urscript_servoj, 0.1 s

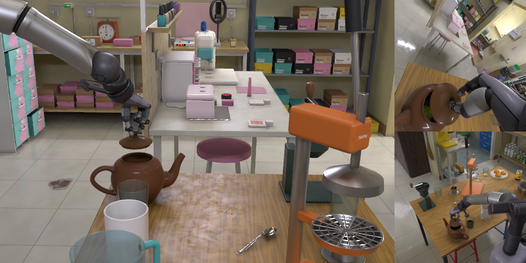R joints 167 -11 9 109 -129 32 114, 482 3 190, 0 0 -100, 75 66 0, 7, tips 13 26 104, 13 53 105, 6 38 53, -8 36 47. Torso joints 609. Camera 478 -1107 548, 14 94 -31, 99 -14 1
servoj([2.9177, -0.1922, 0.1594, 1.9018, -2.2511, 0.5591, 1.9915])
rq_move(233)
set_thumb([0.013, 0.026, 0.104])
set_index([0.013, 0.053, 0.105])
set_middle([0.006, 0.038, 0.053])
set_ring([-0.008, 0.036, 0.047])
set_torso([0.609])

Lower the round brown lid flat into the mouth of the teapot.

servoj([2.8969, -0.1830, 0.1653, 1.9091, -2.2406, 0.5332, 1.9698])
rq_move(255)
set_thumb([0.014, 0.035, 0.102])
set_index([0.014, 0.045, 0.103])
